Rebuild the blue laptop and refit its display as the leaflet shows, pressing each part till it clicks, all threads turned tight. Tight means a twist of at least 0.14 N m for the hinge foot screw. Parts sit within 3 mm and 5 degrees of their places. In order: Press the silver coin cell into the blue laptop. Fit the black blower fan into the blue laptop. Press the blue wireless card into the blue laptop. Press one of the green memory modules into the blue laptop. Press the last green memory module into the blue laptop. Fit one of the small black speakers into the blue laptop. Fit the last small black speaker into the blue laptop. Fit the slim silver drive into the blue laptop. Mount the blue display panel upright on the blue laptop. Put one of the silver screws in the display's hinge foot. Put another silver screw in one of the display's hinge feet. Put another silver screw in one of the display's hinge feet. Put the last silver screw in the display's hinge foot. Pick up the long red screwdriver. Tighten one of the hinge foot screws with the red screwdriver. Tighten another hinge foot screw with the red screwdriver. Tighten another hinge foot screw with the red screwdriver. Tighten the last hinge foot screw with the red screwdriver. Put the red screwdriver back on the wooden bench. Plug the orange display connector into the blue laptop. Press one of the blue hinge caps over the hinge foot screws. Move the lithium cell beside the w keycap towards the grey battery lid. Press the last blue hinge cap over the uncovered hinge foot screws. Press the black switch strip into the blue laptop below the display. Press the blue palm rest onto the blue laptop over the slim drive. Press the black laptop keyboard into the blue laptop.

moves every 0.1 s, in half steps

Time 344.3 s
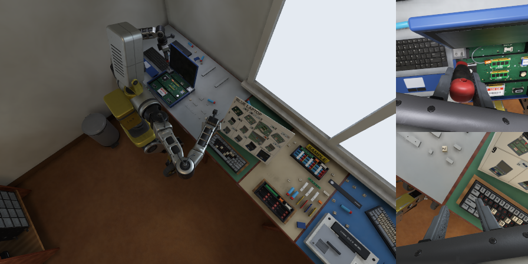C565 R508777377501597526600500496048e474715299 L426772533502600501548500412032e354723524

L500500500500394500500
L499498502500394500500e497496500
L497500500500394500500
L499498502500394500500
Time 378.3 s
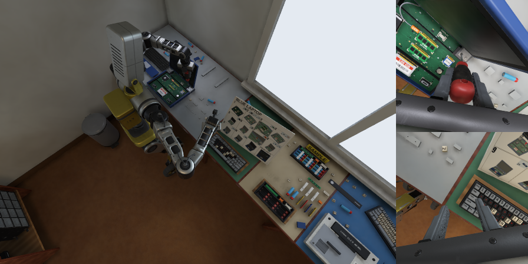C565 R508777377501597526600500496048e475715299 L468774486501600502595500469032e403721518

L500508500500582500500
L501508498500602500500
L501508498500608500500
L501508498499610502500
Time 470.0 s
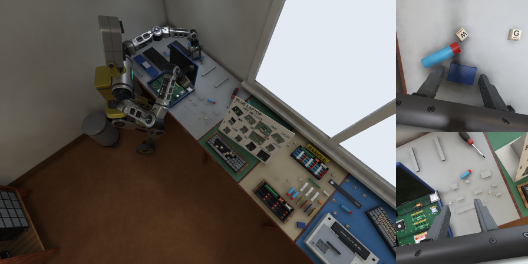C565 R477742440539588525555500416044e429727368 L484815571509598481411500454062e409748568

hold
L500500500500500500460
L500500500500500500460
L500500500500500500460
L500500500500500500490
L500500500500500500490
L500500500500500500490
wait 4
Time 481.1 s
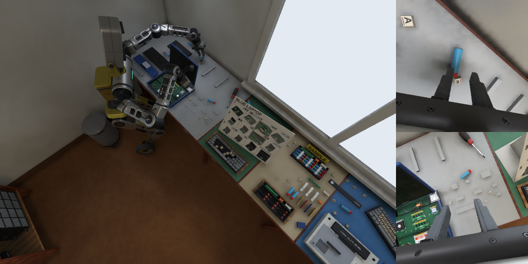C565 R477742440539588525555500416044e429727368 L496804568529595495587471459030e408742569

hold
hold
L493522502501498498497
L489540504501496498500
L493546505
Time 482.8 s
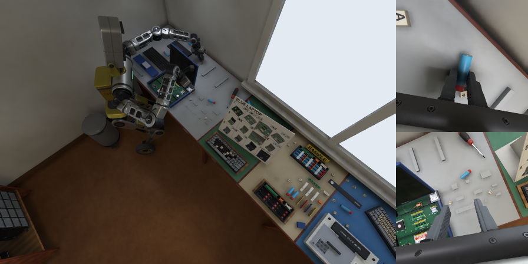C565 R477742440539588525555500416044e429727368 L495816569530595496587471460018e408748568

hold
L500502500500500500497
L500502500500500500497
L500502500500500500497
L500502500500500500497
L500502500500500500497
L499492502500500500497
L499476502500500500497
L496466502502496501497
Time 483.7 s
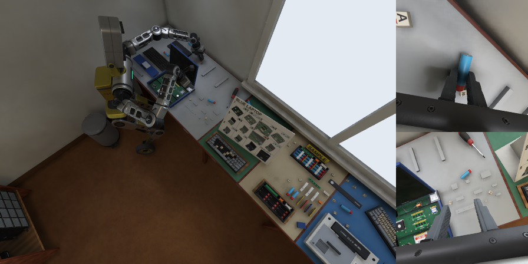C565 R477742440539588525555500416044e429727368 L495814569530595496587471460017e408747569

L489472501502488504497
L479480507502480507497
L470486509502472507497e486474514
L464488510503466510497e484474513
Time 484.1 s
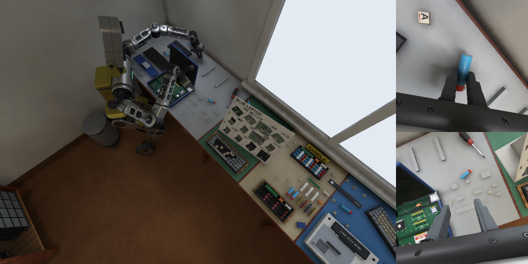C565 R477742440539588525555500416044e429727368 L491809570526596501593475472017e406742571

L464490510503464510497e487476510
L465492508501466511497
L467496507501466511497
L468498505501464511497
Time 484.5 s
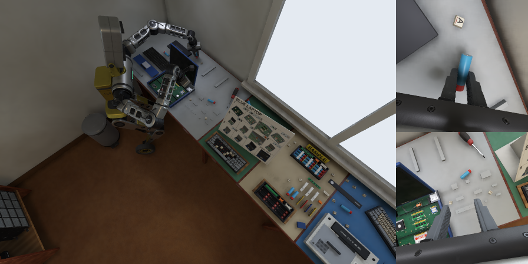C565 R477742440539588525555500416044e429727368 L483807572518598508598483497017e403738573

L469500503498464512497
L470498502498466512500
L473500499498466512497
L477500497497464510497
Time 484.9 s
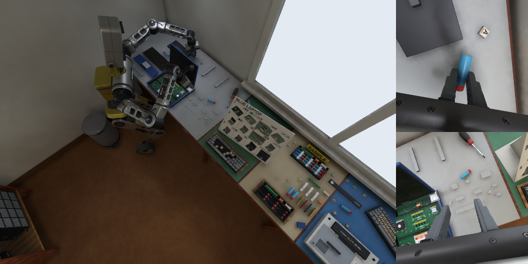C565 R477742440539588525555500416044e429727368 L477807572507599511597491523017e403737573

L480500497497464510497
L481500495497466510500
L482500491495466509497e505494494
L483500489495466509497
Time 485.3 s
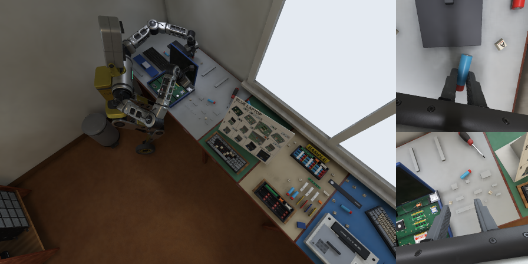C565 R477742440539588525555500416044e429727368 L473807571497600508588499548017e404737572

L486498489495466509500
L490500487493464509497
L491500485491464508497
L494502482492466507497
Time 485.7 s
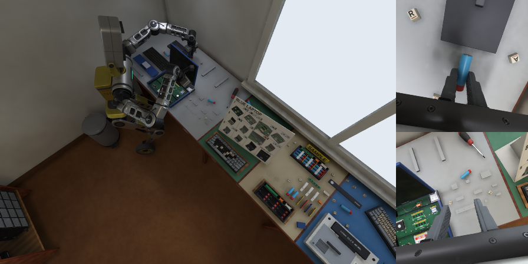C565 R477742440539588525555500416044e429727368 L470807568489599501572507569017e406738570

L495502481492466507500
L495504481492466507500
L496508479492466507500
L497510478491466505500
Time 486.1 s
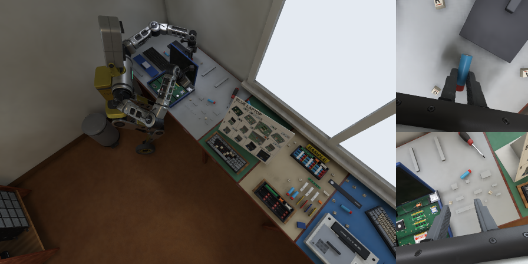C565 R477742440539588525555500416044e429727368 L469808564485599492552514584017e407740570

L500510477491466505500
L499510482492470504497e501502498
L500512484493478502500
L499516492496486502497
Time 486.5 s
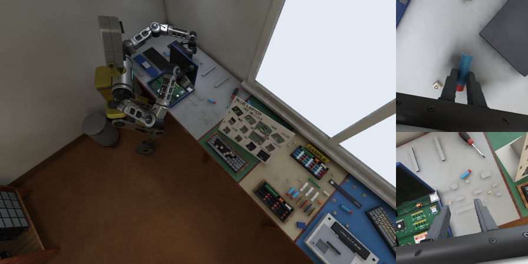C565 R477742440539588525555500416044e429727368 L469810559485597483532521592017e407741569

L500524497497494500497
L501524498498498499497
L500520500500500500497
L500510500500500500497
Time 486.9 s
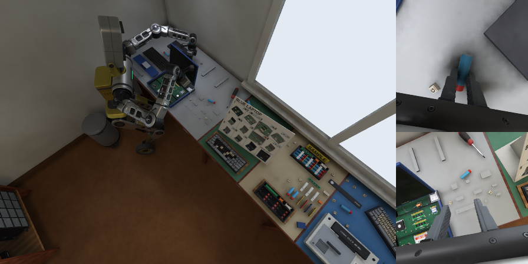C565 R477742440539588525555500416044e429727368 L469815559485597481529522593017e408743569

L500504500500500500497
hold
hold
L500502500500500500510
hold
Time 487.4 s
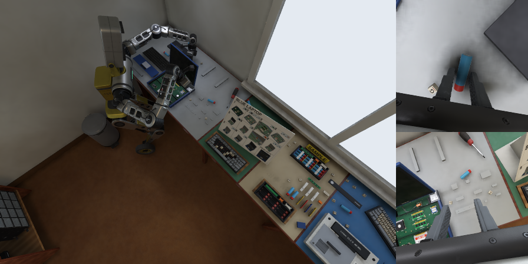C565 R477742440539588525555500416044e429727368 L469816559485597481529522593027e408744569

hold
hold
hold
hold
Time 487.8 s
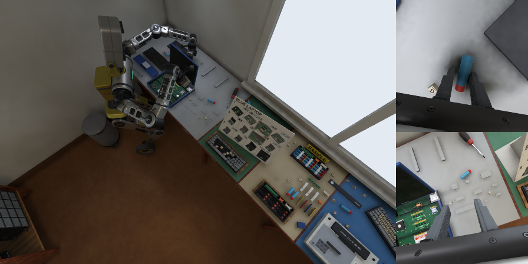C565 R477742440539588525555500416044e429727368 L469816559485597481529522593027e408744569

L502494501
L502482504
L503468505
L502460507
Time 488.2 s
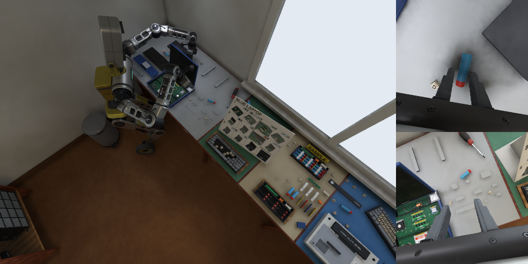C565 R477742440539588525555500416044e429727368 L470812560485597481529522593027e408742569

L499448507
L494430508
L491420508
L491426508e491464505
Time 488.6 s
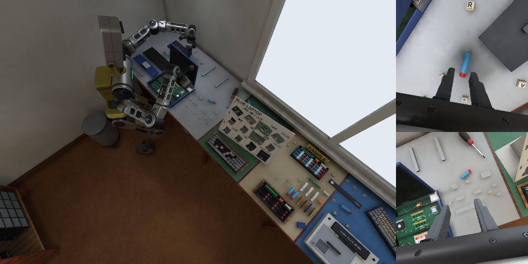C565 R477742440539588525555500416044e429727368 L469798561486597481529522593027e405736571

L493450505e492470501
L496478502
hold
hold
hold
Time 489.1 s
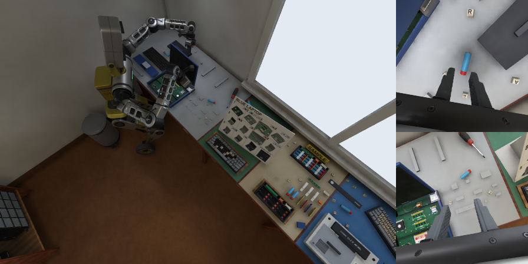C565 R477742440539588525555500416044e429727368 L468792562485597481529522593027e404732571

L498476493503512500535
L494448488504524501500
L491418483507536501500
L488400480509544502500
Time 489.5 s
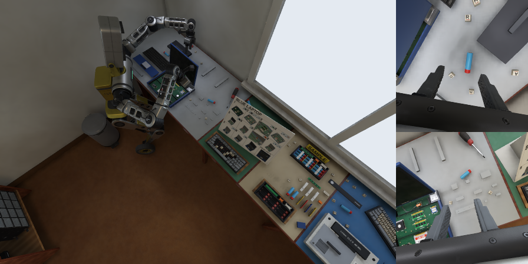C565 R477742440539588525555500416044e429727368 L467782560482598487543520588062e404728570

L489388476510548500500
L489386476508550499500e498442470
L485388470510554497500e495440471
L483394461511556496500e489436468
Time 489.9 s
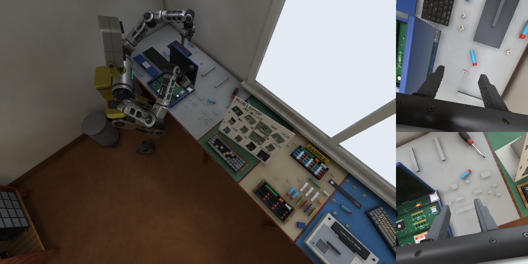C565 R477742440539588525555500416044e429727368 L464761555481598499569514571062e404716564

L475412442511556496500e481438472
L467432420509558495500e476444478
L461458405509556495500e473446479
L457478399507552495500e478456480
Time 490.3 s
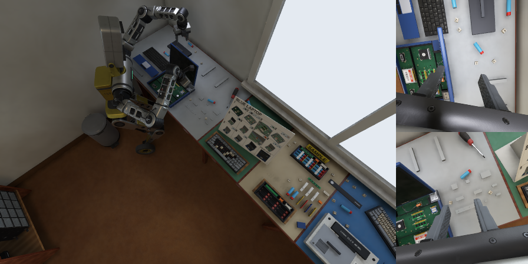C565 R477742440539588525555500416044e429727368 L457743538489598515595506532062e399703559

L461490405505546494500e485470483
L468494415502540494500e492478484
L476494434501530496500
L482496452502522497500
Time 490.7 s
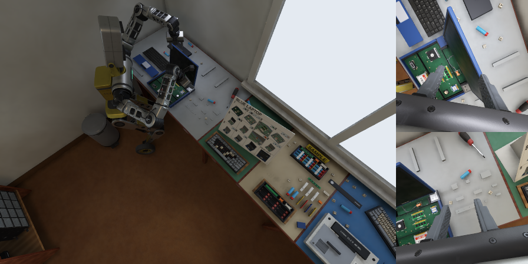C565 R477741440539588525555500416044e429727368 L450741520499598521600501502062e396698555

L492498475
hold
L500500500497500500500
hold
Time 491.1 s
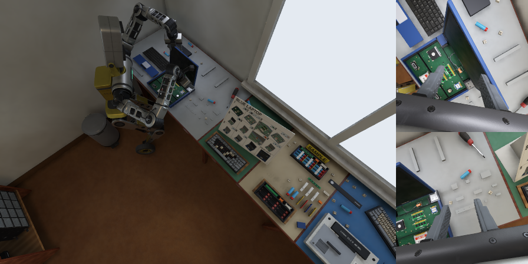C565 R477742440539588525555500416044e429727368 L449740517500598521600500497062e397697554

L500500500500500500500
hold
B500500504
B499500512
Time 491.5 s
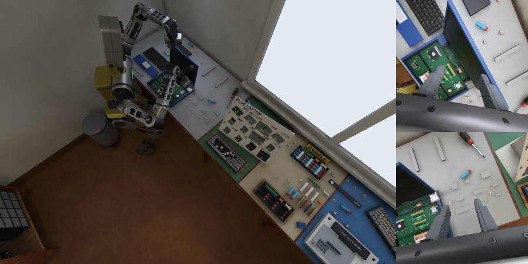C565 R477742440539588526555500416044e429727368 L449740517500598521600500498062e396697554

B499500520
L499500502 B498500528
R500500503 B498500536
L499500502 B498500545
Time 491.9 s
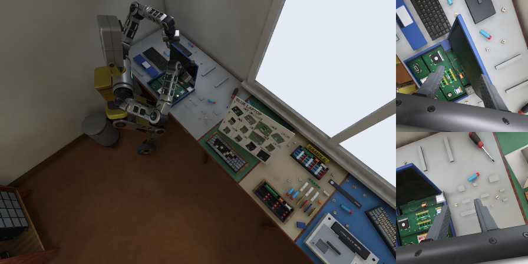C565 R478742451537588529561500421044e435727375 L443740525499598521600500506062e388697558

B497500552
B497500558
L499500502 B496500563
B496500568
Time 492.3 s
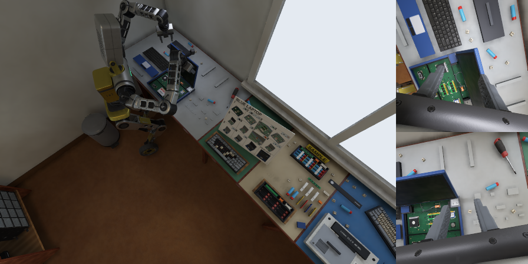C565 R477742473532588534574500432044e448727391 L430740540495598521597500522062e370697563

B496499573
R499500502 B496499577
B495500580
B495500582
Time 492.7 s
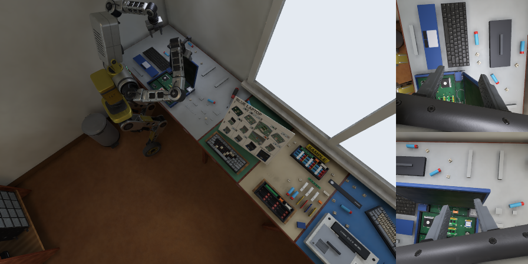C565 R469742501523588541587500451044e459727415 L408741556491598519590500544062e345697565

B495500584
B496499584
B496499584
B495500582
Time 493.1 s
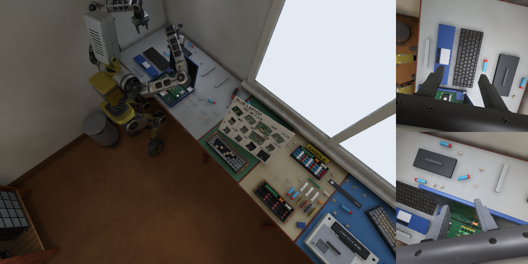C565 R454742529512589545597500474044e466727443 L381741568486598516576500565062e317697560

B495500580
B496500577
B496499573
B496500569
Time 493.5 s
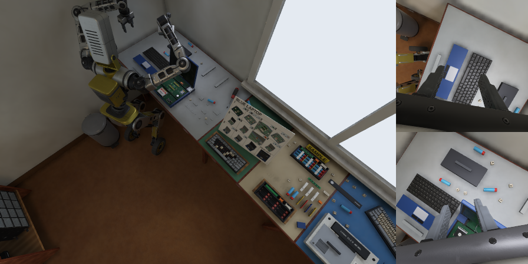C565 R434742551501589546600500497044e465727470 L354741572483598512559500581062e294697550

B496500564
B497500558
B497500551
R503500500 B498500544
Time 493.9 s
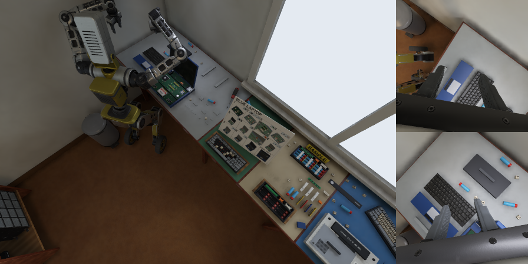C565 R415742564493588546599500515044e460727491 L333741571481598509544500590062e278697538

B498500536
B498500528
R501500498 L503500500 B499500520
B500500512
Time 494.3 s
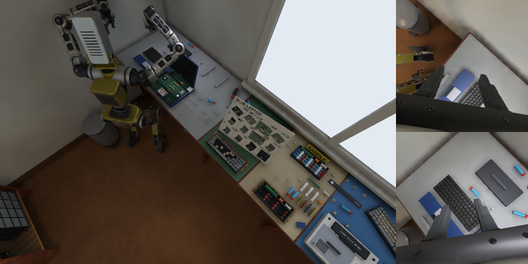C565 R406742569489588545597500523044e457727500 L323741569480598508536500593062e271697531

R503500500 B499500506
B495500507
B487499514
B479499525
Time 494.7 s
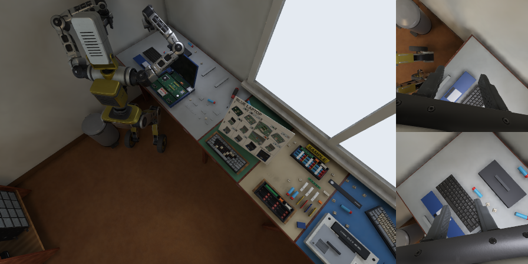C565 R403742570488588545597500526044e455727501 L321741567480598507534500594062e268697527

B471499534
B464499543
R497500500 B457498551
L498498499 B451498559
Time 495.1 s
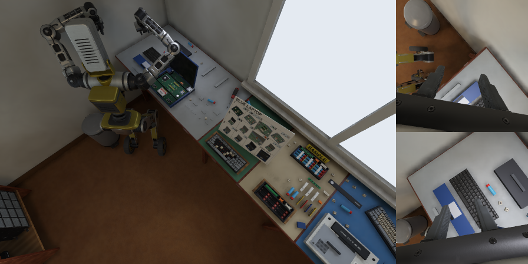C565 R386742561482588543593500538044e447727500 L305741548479598504521500598062e258697503

B446497565
R498498499 B442496570
L500500497 B438495575
B434495579
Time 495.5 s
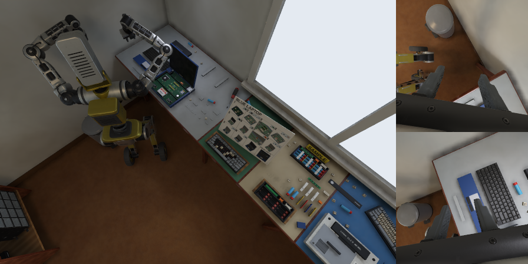C565 R361742543474589539583500556044e434727496 L284741513479598500501500600062e248697460

B432495581
B432495582
B432495582
B433495582
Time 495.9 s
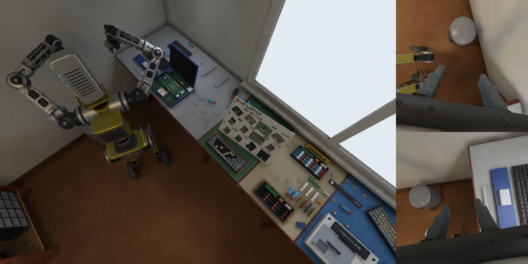C565 R337742516465589531567500575044e419727488 L270741468480598495476500597062e248697408

B434495579
R500500500 B437495576
B440496571
B445497566
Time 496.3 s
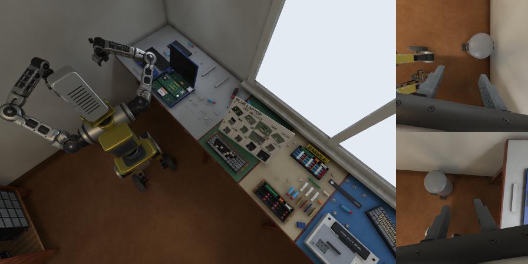C565 R324741489460588524550500587044e408727477 L268741429481598491457500590062e260697360

B451497560
R502502501 L500500503 B457498553
B463498545
B470499536
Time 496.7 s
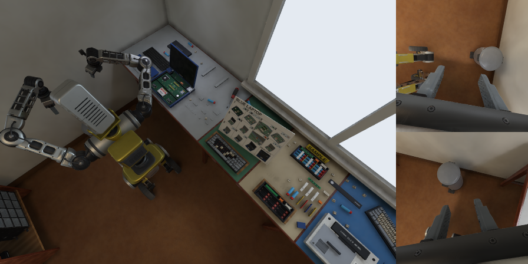C565 R316742463456588516533500594044e402727469 L272740393483598488441500581062e275697329

R500500503 L500500503 B477499527
B485500517
R502500504 L500500503 B493500508
B497500501
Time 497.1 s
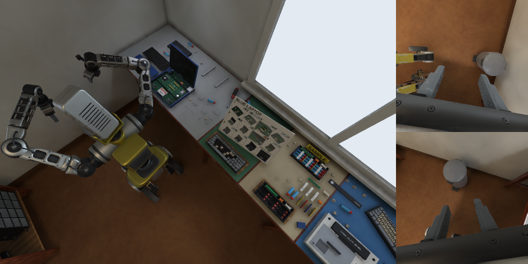C565 R315741455455588513528500596044e401727465 L275740383484598487437500577062e281697319

B495500498
R501500498 B489500497
B482501496
B476501495
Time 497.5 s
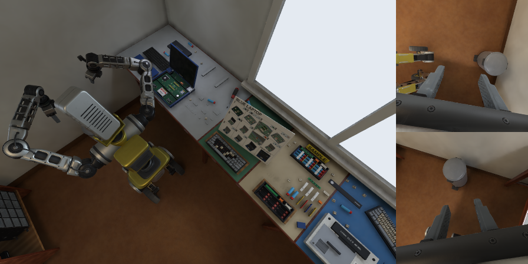C565 R319742453455588513528500596044e405727463 L278740381484598486437500578062e284697317

B471500494
B466500493
B461500491
B457500490
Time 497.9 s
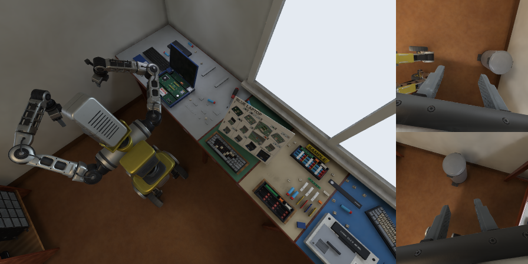C565 R332742445456588514530500595044e418727453 L290740374483598487439500579062e294697310

B452500489
B448501488
B444501487
B441501486
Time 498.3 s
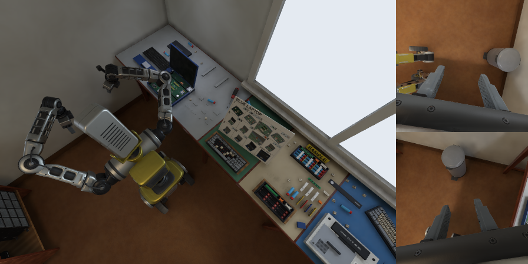C565 R352742432456588516534500594044e439727437 L308740363483598487442500581062e310697299

B438501486
B435501485
B432501484
B430501483
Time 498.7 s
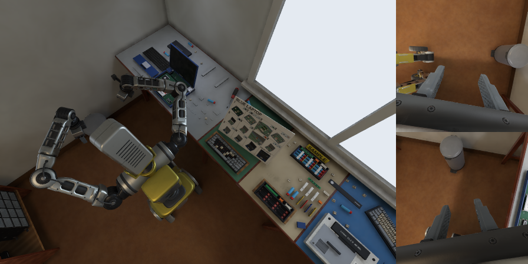C565 R374742417457588518537500593044e464727416 L326740350482598488445500583062e329697284

B428501483
B426501483
L500500500 B425501483
B425501483
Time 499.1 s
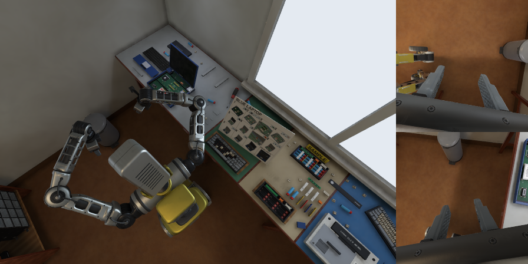C565 R404742394458588520543500590044e491727391 L353740329482598489450500586062e349697265

B425501483
B425501483
B425501483
B426501483
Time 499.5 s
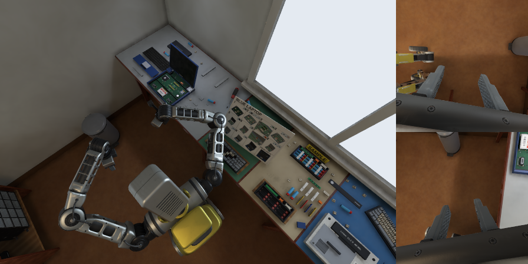C565 R431742371459588522547500588044e517727363 L377740309481598490454500589062e370697246

B428502483
B430502483
B432501484
B434500485
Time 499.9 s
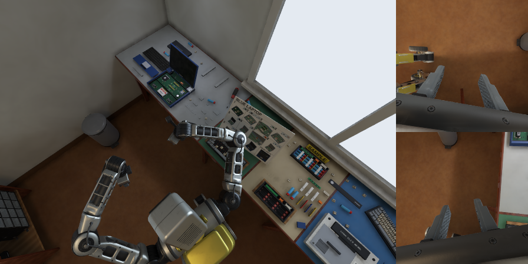C565 R452742351460588524551500586044e541727336 L395740292481598491458500591062e387697226

B437501486
B440501486
B444501487
B448500488
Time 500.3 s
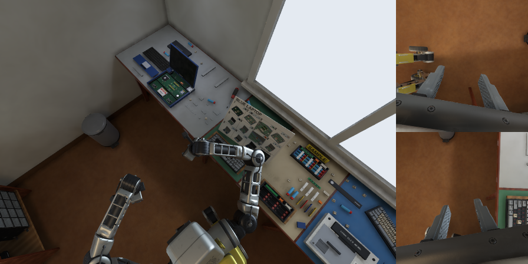C565 R475741328461588526555500583044e560727312 L415740272480598492463500593062e402697209

B452500489
B457500490
B461501491
B466501492
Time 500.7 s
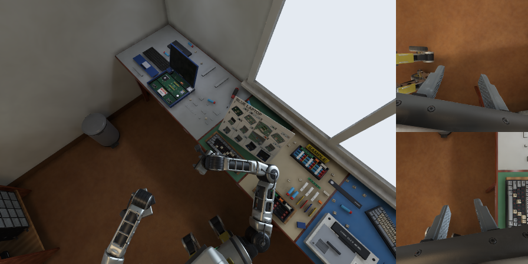C565 R489741313462588527558500582044e573727294 L427740258480598493466500594062e412697196

B471500493
B477500494
B482500496
B487500497
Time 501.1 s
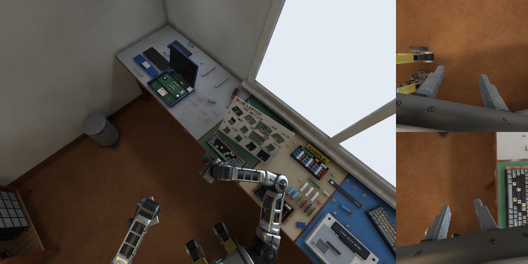C565 R496741305462588528559500581044e580727284 L433740251480598493467500594062e418697188

B492500498
hold
hold
hold
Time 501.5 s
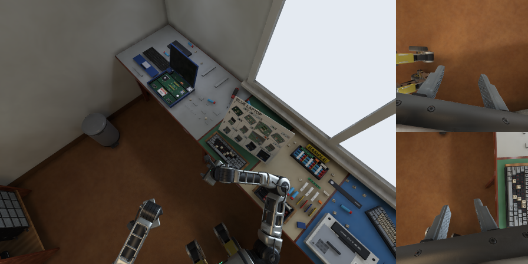C565 R498742302463588528559500580044e582727282 L435740249480598493468500595062e419697187

hold
R500500500
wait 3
B501500496
B501500491
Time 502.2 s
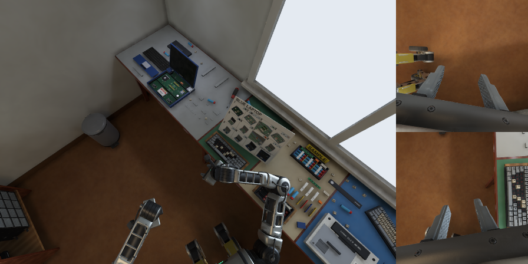C565 R498742303463588528560500580044e582727282 L435740250480598493468500595062e419697187

B502500485
B502500480
B503500474
R502500501 L502500501 B504500469
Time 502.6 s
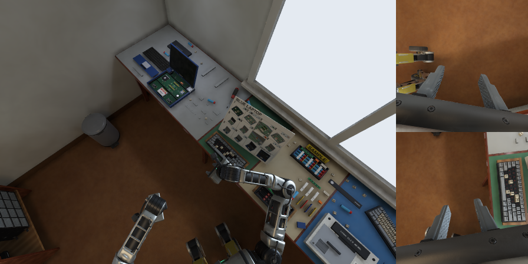C565 R506742305465588531565500576044e588727279 L440740256480598494474500597062e419697194

B505500464
B505500459
R501500498 B505500455
B506499450
